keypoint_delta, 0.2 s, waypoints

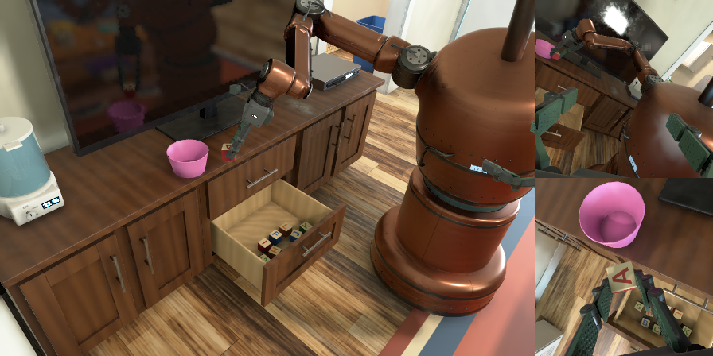R -73 659 994, -44 90 -1, 6 4 100, 39. L 534 424 696, -49 10 87, 79 -37 49, 138. Camera 1176, 3 61 79, 100 -5 0

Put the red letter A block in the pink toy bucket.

R449456501511506539504502463 L500500500
